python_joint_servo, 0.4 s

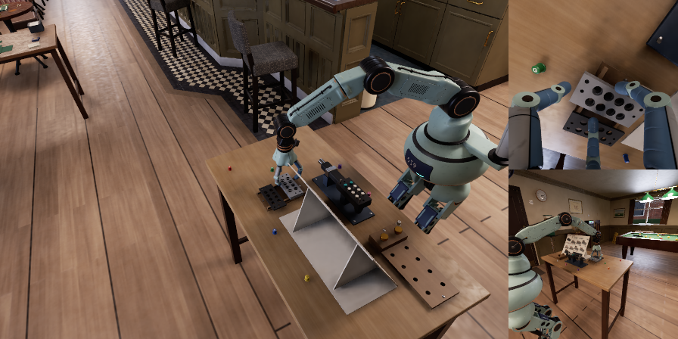R joints 14 53 62 2 57 -106, 615 -156 48, 0 -1 -100, -2 100 -1, 74, tips 0 -45 147, 39 22 147, -39 22 147. Torso joints 277. Base. Camera 1058 739 1003, -24 -70 -67, -92 39 -8
arm.servo_j([0.239, 0.930, 1.074, 0.030, 1.001, -1.843])
arm.gripper.move(0.074)
arm.move_thumb(0.000, -0.045, 0.147)
arm.move_index(0.039, 0.022, 0.147)
arm.move_middle(-0.039, 0.022, 0.147)
torso.move(0.277)
base.move(0.000, 0.000, 0.000)

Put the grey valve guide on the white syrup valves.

arm.servo_j([0.239, 0.959, 1.071, 0.030, 0.975, -1.844])
arm.move_index(0.039, 0.023, 0.147)
arm.move_middle(-0.039, 0.023, 0.147)
